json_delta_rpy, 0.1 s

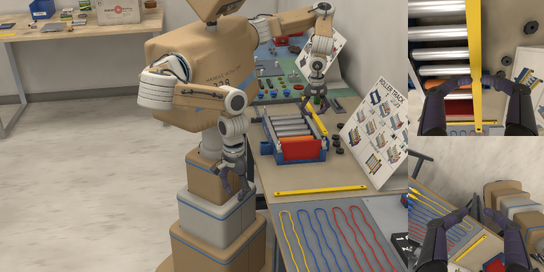R 342 -327 186, 0 0 -100, -98 18 0, 27, tips 0 -22 146, 0 21 147. L 253 359 122, 0 0 -100, 73 68 0, 12, tips 0 15 130, 0 -13 130. Base. Camera 964 -1164 995, -57 65 -50, 77 63 -5

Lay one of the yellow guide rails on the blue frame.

{"left": {"position": {"x": 0.0, "y": -0.1, "z": -2.0}, "grip": 0.00}}
